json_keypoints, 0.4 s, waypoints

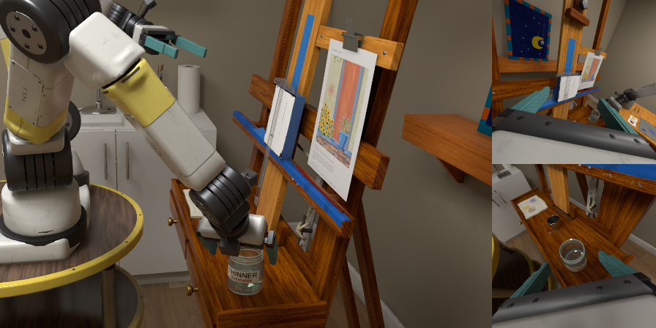R 463 -292 933, 32 61 -73, 88 -47 0, 110. L 421 194 1259, 67 -70 -24, -71 -70 6, 110. Camera 211 -1227 1432, 24 92 -31, 97 -24 5
{"right": {"points": [424.5, -365.1, 1020.3, 405.5, -261.8, 933.1, 520.3, -322.7, 932.9]}, "left": {"points": [340.7, 278.5, 1287.7, 374.5, 148.7, 1262.7, 467.2, 239.4, 1254.6]}}

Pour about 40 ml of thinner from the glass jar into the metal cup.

{"right": {"points": [444.1, -327.3, 973.2, 425.4, -224.9, 884.9, 540.2, -285.8, 885.6]}, "left": {"points": [340.7, 278.5, 1287.5, 374.6, 148.7, 1262.7, 467.3, 239.4, 1254.5]}}
